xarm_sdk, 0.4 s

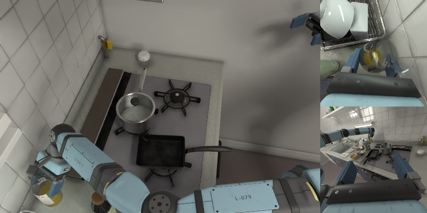R 483 -92 411, 21 97 -7, 98 -22 -4, 94. L 583 863 166, -29 65 -71, 92 40 0, 63. Camera 124 743 975, 51 -34 -79, -56 -83 0
right.set_servo_cartesian([482.6, -92.1, 411.4, -150.1, -85.4, 47.6])
right.set_gripper_position(850)
left.set_servo_cartesian([583.2, 863.0, 166.1, -179.8, -45.0, 113.7])
left.set_gripper_position(571)

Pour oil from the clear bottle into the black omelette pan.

right.set_servo_cartesian([482.5, -92.3, 411.5, -150.2, -85.4, 47.7])
left.set_servo_cartesian([586.2, 860.3, 169.5, -178.4, -45.6, 111.7])
left.set_gripper_position(480)
